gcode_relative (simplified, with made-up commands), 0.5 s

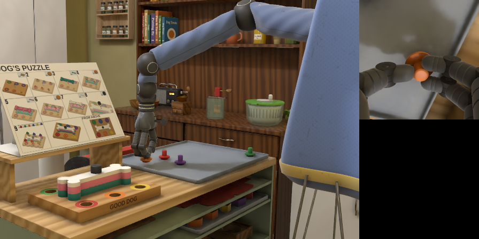R 863 -184 925, 0 0 -100, -22 98 0, 8, tips 0 -17 158, 15 13 160, -15 13 160. Base. Camera -245 1116 1338, 58 -80 -15, -81 -59 1

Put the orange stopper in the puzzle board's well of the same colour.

G91 G1 X-107.6 Y40.2 Z10.7 A0.0 B0.0 C0.0 S0.0
M100 (thumb) 0.0 1.6 -1.4
M100 (index) 0.0 -1.9 -1.3
M100 (middle) 0.0 -1.8 -1.4
